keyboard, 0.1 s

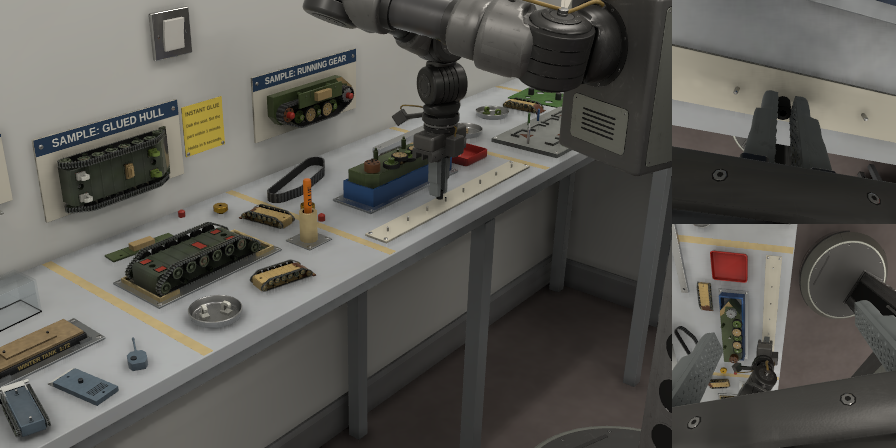R 425 187 1787, 0 100 0, 92 0 -40, 110. L 188 656 1577, 0 100 0, 67 0 74, 12. Base. Camera 694, -1 42 91, 100 2 0

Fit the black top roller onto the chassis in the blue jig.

L> a7 r14 w10 x4
